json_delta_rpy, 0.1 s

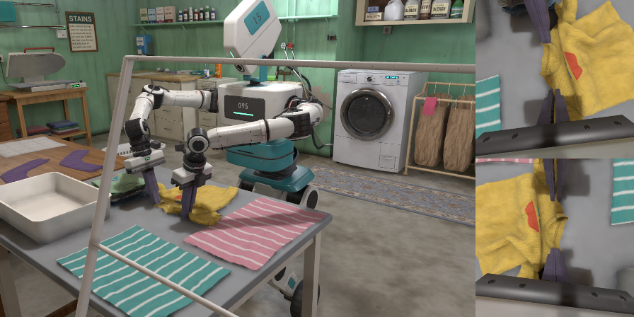R 563 -59 16, -5 25 -97, 99 -13 -8, 0. L 564 91 17, 0 -26 -96, -100 2 0, 5. Base. Camera 1339 940 553, -74 -60 -30, -63 78 -1

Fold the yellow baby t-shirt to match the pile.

{"right": {"position": {"x": 5.5, "y": 1.7, "z": -0.5}, "rotation": {"roll": -0.6, "pitch": -0.9, "yaw": 1.1}, "grip": 0.03}, "left": {"position": {"x": 5.8, "y": 1.3, "z": 0.0}, "grip": 0.05}}
